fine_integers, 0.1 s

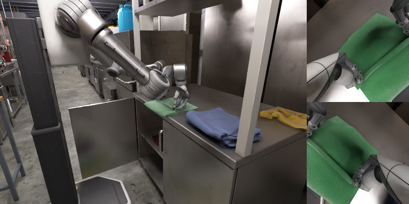R 596 -137 895, -52 -6 -85, 84 10 -53, 0, tips 17 42 135, 26 54 136, 6 56 136, -11 51 132. L 596 87 893, -53 6 -85, -84 9 53, 0, tips 17 -44 135, 25 -51 135, 9 -54 136, -11 -51 132. Base. Camera 19 -988 1280, 42 85 -32, 89 -45 -2
59604,-13711,89451,-18072,-20222,5755,0,1712,4230,13477,2608,5434,13581,557,5643,13561,-1130,5136,13165,59566,8681,89337,18128,-20123,-5824,0,1747,-4433,13462,2464,-5064,13456,897,-5406,13609,-1121,-5120,13157,0,0,0

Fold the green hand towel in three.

59318,-13829,89347,-18056,-20226,5767,0,2191,7915,11599,1968,3338,12543,544,4435,12946,-1130,5121,13157,59565,8722,89330,18140,-20110,-5817,0,2199,-7967,11607,1861,-3209,12519,582,-4264,12975,-1121,-5185,13157,-8,9,1
